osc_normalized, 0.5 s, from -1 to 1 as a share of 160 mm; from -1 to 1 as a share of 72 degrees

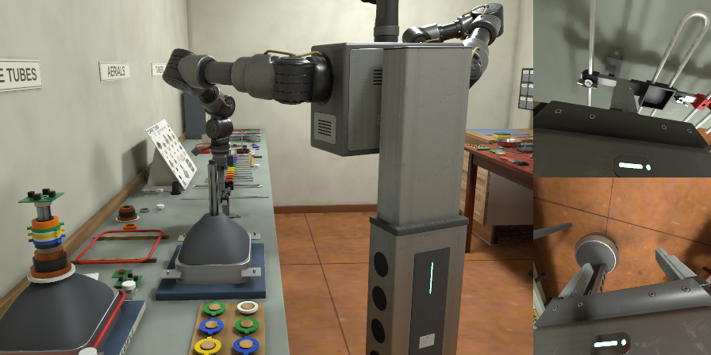R 398 -357 313, 0 0 -100, 11 -99 0, 110. L 536 319 104, 0 0 -100, 94 -34 0, 0. Base. Camera -1028 754 516, 91 -35 -23, -36 -93 -2

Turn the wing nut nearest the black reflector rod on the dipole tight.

[0.000, 0.000, 0.000, 0.000, 0.000, 0.000, -1.00, 0.147, -0.119, -0.004, -0.001, 0.002, -0.001, 0.99, 0.000, 0.000, 0.000]
